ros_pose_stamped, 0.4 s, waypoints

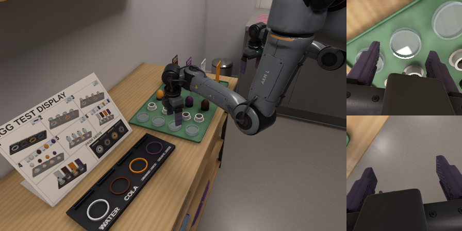R 523 -148 93, 0 0 -100, 0 -100 0, 94. L 381 398 66, 0 0 -100, 100 -1 0, 73. Base. Camera -299 709 680, 71 -32 -63, -44 -89 -4
right_pose: {position: {x: 0.5231, y: -0.1477, z: 0.0926}, orientation: {x: -1.000, y: 0.000, z: 0.000, w: 0.000}}
right_gripper: {position: 0.0940}
left_pose: {position: {x: 0.3809, y: 0.3979, z: 0.0663}, orientation: {x: -0.711, y: -0.703, z: -0.001, w: 0.000}}
left_gripper: {position: 0.0730}
base: {forward: 0.0000, left: 0.0000, turn_left: 0.000}

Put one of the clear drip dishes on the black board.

right_pose: {position: {x: 0.5228, y: -0.1479, z: 0.0917}, orientation: {x: -1.000, y: 0.000, z: 0.000, w: 0.000}}
left_pose: {position: {x: 0.3834, y: 0.3955, z: 0.0284}, orientation: {x: -0.711, y: -0.703, z: 0.000, w: 0.000}}
base: {forward: 0.0002, left: 0.0000, turn_left: 0.000}
